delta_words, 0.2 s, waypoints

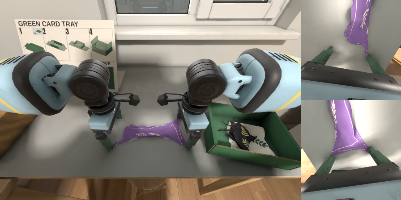R 117 355 206, 0 100 0, -6 0 100, 104. L -125 356 204, 1 100 -1, -7 0 -100, 105. Base. Head 0 46. Camera 1148, 0 71 70, 100 0 0

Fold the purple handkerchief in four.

R down 13 away 1 tipaway 0 L left 3 down 14 away 1 tipnear 1 ccw 1 tipleft 1 close 1 B500500500
